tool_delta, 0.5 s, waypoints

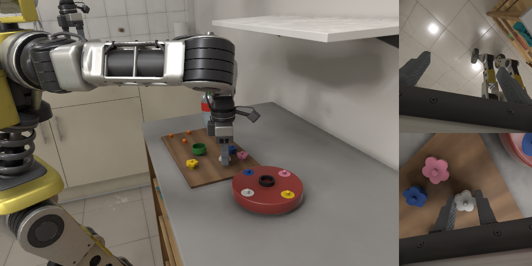R 47 418 769, 0 100 0, -6 0 -100, 32. L -509 127 1255, 0 100 0, 73 0 -69, 110. Base. Camera 450, -3 40 92, 100 7 0

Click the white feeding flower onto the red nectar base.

R534624457500500500469 L500500500 B500500500
